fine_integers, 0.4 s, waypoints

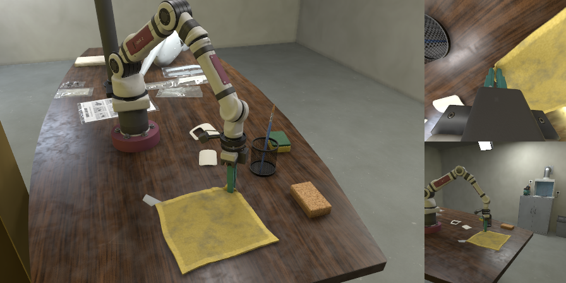R 240 -372 15, 0 0 -100, -62 -78 0, 5. Camera -9 -1053 603, 23 82 -52, 96 -27 0
24031,-37155,1502,-29668,10310,35,469

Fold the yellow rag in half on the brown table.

23527,-37639,2117,-29488,10833,30,562
